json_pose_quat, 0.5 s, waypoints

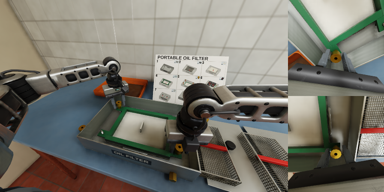R 314 -32 65, 0 0 -100, 27 -96 0, 39. L 451 282 65, 0 0 -100, -75 66 0, 39. Base. Head 19 36. Camera 123 29 402, 77 26 -58, 32 -95 0
{"right": {"position": [0.314, -0.032, 0.065], "rotation": [0.000, 0.991, 0.137, 0.000], "gripper": 0.039}, "left": {"position": [0.451, 0.282, 0.065], "rotation": [0.001, 0.410, -0.912, 0.000], "gripper": 0.039}, "base": [0.000, 0.000, 0.000], "head": [0.331, 0.620]}

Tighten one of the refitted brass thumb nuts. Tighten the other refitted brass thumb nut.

{"right": {"rotation": [0.002, 0.831, 0.556, -0.001], "gripper": 0.000}, "left": {"rotation": [0.000, 0.759, -0.651, 0.000], "gripper": 0.000}}
